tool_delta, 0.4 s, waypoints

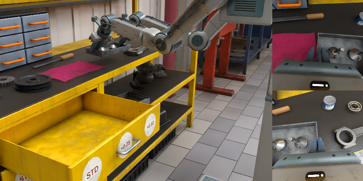R -89 372 1778, -45 76 46, 70 -2 71, 3. L -226 371 1639, -45 77 46, 70 -2 72, 22. Camera 816, 0 35 94, 100 0 0

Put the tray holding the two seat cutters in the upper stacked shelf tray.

R501501497502501502497 L509498461
